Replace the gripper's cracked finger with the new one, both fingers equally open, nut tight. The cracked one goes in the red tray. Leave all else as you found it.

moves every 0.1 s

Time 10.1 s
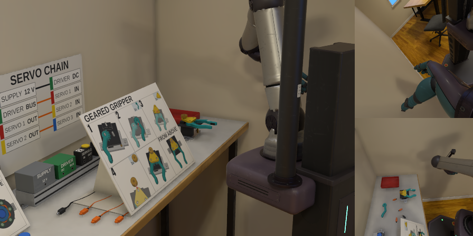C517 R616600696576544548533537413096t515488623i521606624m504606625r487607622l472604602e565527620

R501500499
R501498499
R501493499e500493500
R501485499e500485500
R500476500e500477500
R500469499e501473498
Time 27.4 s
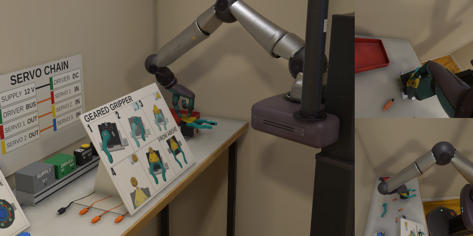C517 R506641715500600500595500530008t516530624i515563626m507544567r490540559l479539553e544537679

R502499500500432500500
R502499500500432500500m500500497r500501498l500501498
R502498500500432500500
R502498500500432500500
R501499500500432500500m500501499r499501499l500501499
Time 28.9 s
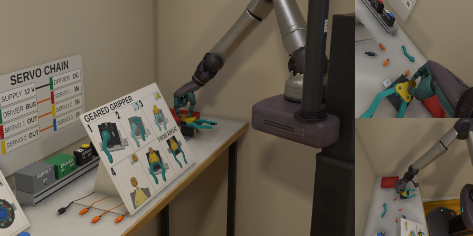C517 R506641715501600500400501502009t515530624i515563626m507545563r490543556l478541551e585522690

R502499501499432501500
R501499501499432501500
R501499501499432500500
R501499501499437500500
R501499501499446500500
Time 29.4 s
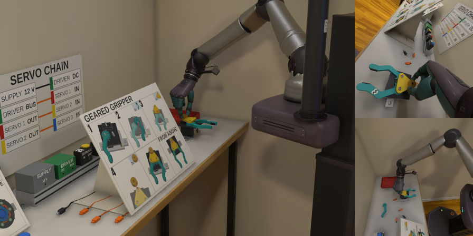C517 R506641715500600500438500421009t516530624i515563626m507545563r490543556l478541551e583538699

R501499501499461500500
hold
R501499500500490500500
Rt499518495i503481493
hold
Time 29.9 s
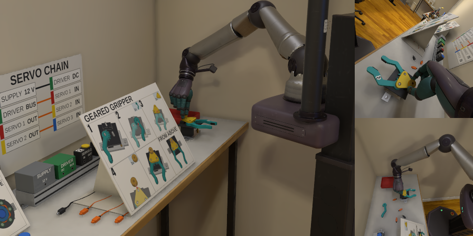C517 R506641715500600500461500408009t515530624i515563626m507545563r490543556l478541551e577545700

hold
R500499500
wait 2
R500499500500507500500t500509497i502490497
R500499500500515500500t499500500i500499500
R501499500500530500500t500498500i500502500
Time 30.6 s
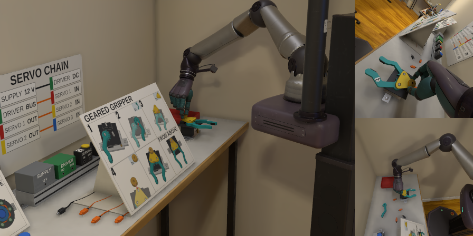C517 R506641715500600500453500412011t515529625i515565626m507545563r490543556l478541551e577544700

R501499499500543500500t500496500i499504500
R501499499500556500500t500493499i500507499m500500502r500499502l500499501
R501499499500564500500t500494500m500501504r500498506l500499503e525460485
R501499499500569500500t500497500i500503500m500500506r500499504l501498506
R502499499500571500500i500499500m500500506r500499503l500500504
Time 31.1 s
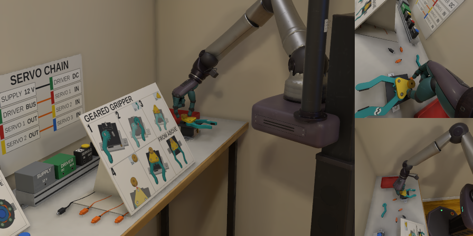C517 R506641715500600499404500470021t515522624i515572626m507545568r490541560l478540555e587531696

R503500499501572500500i500499500m499499505r500499505l500500502
R502500499501571500500i500499500l500500502
R502500499501571500500m500500502r500500504
R502500499501571500500m500500502e440471454
R502499500501570500500r500500501l501500502e431477447
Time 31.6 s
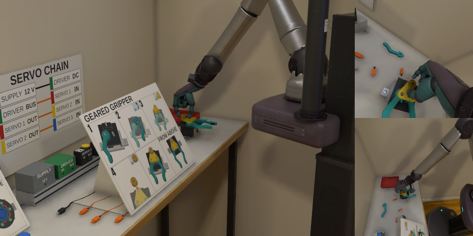C517 R506641715499600499422500562020t515523624i515571626m506544573r490540565l478540557e578517684

R502498500502568499500r500500501e431486448
R502498500502568499500m500499501
R502498499501569499500
R502500498500570499500
R502501496499571499500
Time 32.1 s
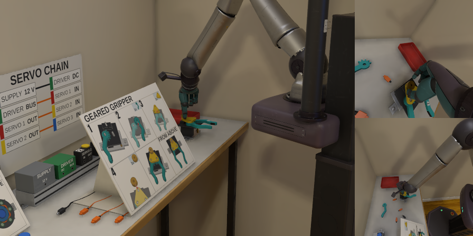C517 R506640717499600501505499600020t514522624i515571626m506543574r490540566l479540559e556515669

R501501495499571499500t501501500
R501501495499571499500
R500500496499571499500t500501500
R500500497499571499500
R500500497499571500500
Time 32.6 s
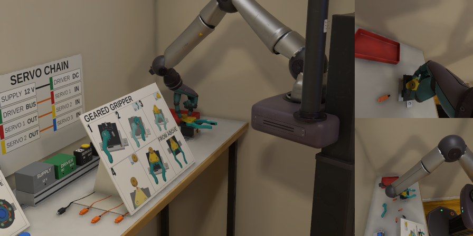C517 R506641716500600501586500552019t515523624i515571626m506543574r490540566l479540559e545528672

R499501497499570500500
R500501498499563500500e496543525
R500501499499552500500e503538526
R500500499499535500500
hold
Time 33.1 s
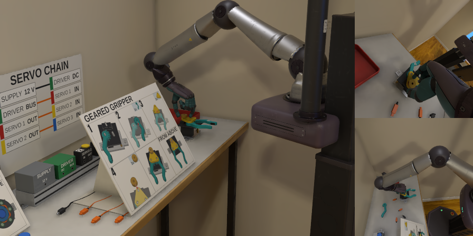C517 R506641715500600500598500480019t515523624i515571626m506543574r490540566l479540559e544543681

hold
hold
hold
Rt500504500i500496500
Rt500505500i500494500
Rt500505500i500494500
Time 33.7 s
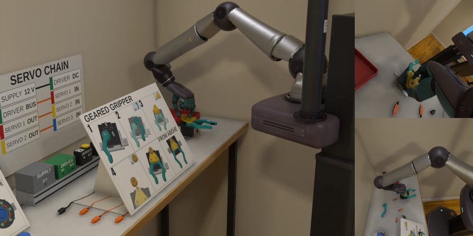C517 R506641715500600500597500477014t515526624i515568626m506543574r490540566l479540559e544544682

Rt500505500i500494500
Rt500504500i500494500
Rt500502499i500496499
Rt501508498i502491497m500500499r500500498l500500499
Rt501515495i502485494m500500497r500500497l500500497
Rt502517495i503483494
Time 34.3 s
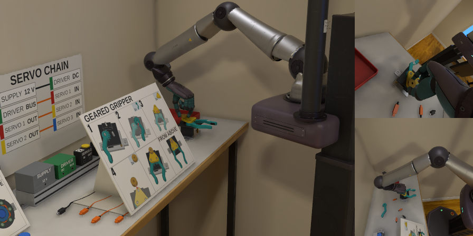C517 R506641715500600500597500477009t515529624i515563625m506543573r490540565l479540558e544544682

R501499500500491500500t501517495m500500497r500500497
R501499500500479500500i503483495m500500497r500500497l501501498
R501499500500462500500m500500497l501501498
R502499500500448500500m500500497r500500497l501501498
R501499500500438501500m500500497l500500498
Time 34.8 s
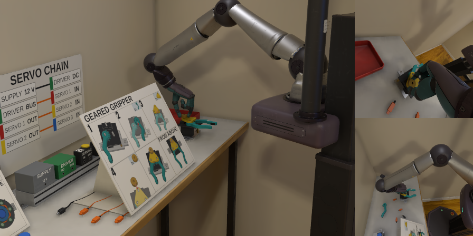C517 R506641715500600500600500509008t515530624i516563626m506544568r490540561l479541554e544539680

R501499500500433500500m500500497r500501497l500500498
R501499500500432500500
R501499500500432500500t502517495m500500497r500501498l500501498
R501499500500432500500
R501499499500432500500
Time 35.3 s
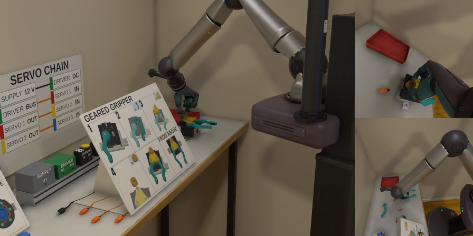C517 R506641716500600500553500585009t514529624i516562626m507544564r490541557l478541551e551524675

R501499499500432501500t503517495m500501499r500501499
R501499499500432501500
R501499499500432501500
R501499499500432500500m500501500r499501499
R501499498499432500500
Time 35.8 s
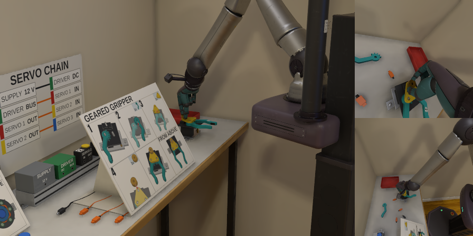C517 R506641716500600501462499593009t515529624i516562625m507545563r490542556l478542551e564515675

R502499498499432500500
R502499498499432501500
R502499499499432501500
R502499499499432501500e544531538
R502499499500432501500
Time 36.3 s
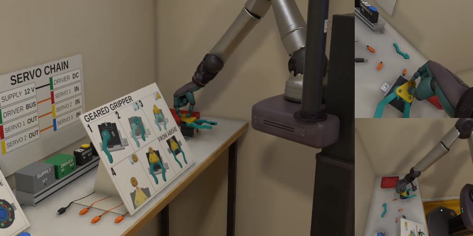C517 R506641715501600500403501525009t515529624i516563626m507545563r490542556l478542551e584521689

R502499499499431501500
R502499500499431501500
R502499500499432500500
R502499500499433500500e472541516
R502499499499440500500
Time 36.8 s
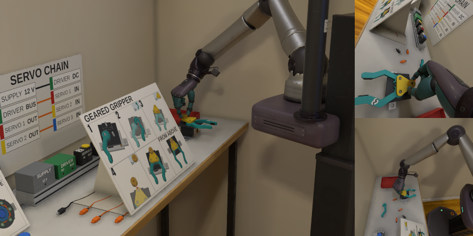C517 R506641715500600501423500436009t516529624i516563626m507545563r490542556l478542551e584536698

R502499499499449500500
R502499499499466499500
R502499500500481499500
hold
R502499500500498500500
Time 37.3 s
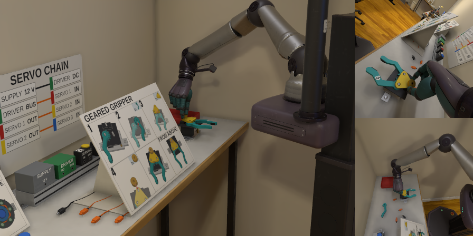C517 R506641715500600500461500408009t516530624i516563626m507545563r490542556l478542551e575543699

hold
hold
R502500500500507500500t501510497i501490497
R501500500500516500500t500502500i500498500
R501499499500531500500t500498500i500502500
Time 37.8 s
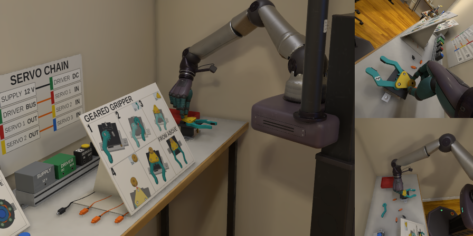C517 R506641715500600500457500410010t515530624i515564626m507545563r490542556l478542551e576543700

R501499499500544500500t501496500i500503500
R501499499500556500500t501493500i500507500m500500502r500499501l500499501
R501499499500564500500i500507499m500501504r501497503
R501499499500569500500t500497500i500504499m500498507r500498506l501498505
R502499500500571500500i500500499m500498508l501499504
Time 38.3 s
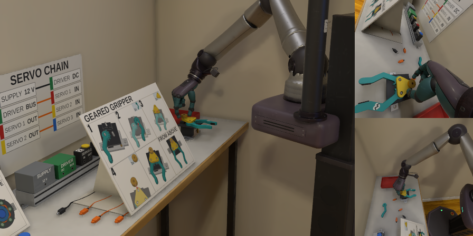C517 R506641715500600500408500461021t515523624i515572625m507545567r490540559l478540553e586531696

R502499500501572500500i500499500m500498507r500500503l501498504
R502499500501572500500r500500502l500500504
R502499499501572500500r500500502l500500504e460467464
R502499499501572500500r500500502
R503499500501571500500r500500502e434478451
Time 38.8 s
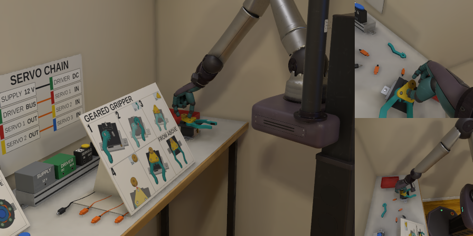C517 R506641715500600498416501554019t515523624i515571625m507543574r490540564l478539559e578517684

R502499501502570499500r500500502e434487452
R502498501502570499500
R503499499501571499500
R503499498500572499500
R503500496500572498500
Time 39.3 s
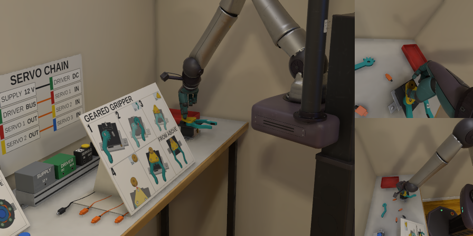C517 R506641717498600501497499600019t515522624i515571625m507543574r490540566l479539560e557516670

R502500496499572498500t500501500
R502501495499571499500
R501501496499571499500
R501500496499571499500
R500500497499572499500
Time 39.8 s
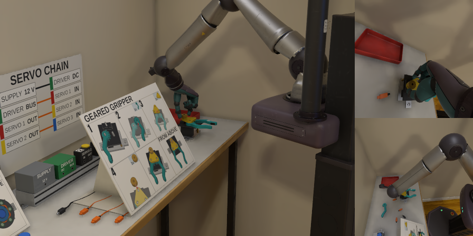C517 R506641716500600501581500559019t515523624i515571625m507543574r490540566l479539560e546529673

R500500498499571500500
R500500498499562500500e496541523
R501500499499551500500
R501499499499533500500
R502499499500518500500
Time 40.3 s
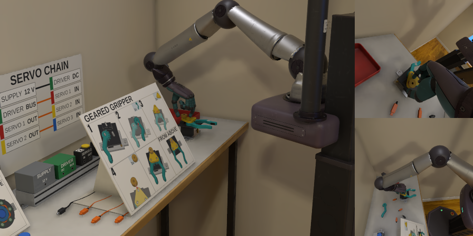C517 R506641715500600500598500482019t515523624i515571625m507543574r490540566l479539560e544543681

R501499499500507500500
hold
hold
hold
Rt500505500i500496500
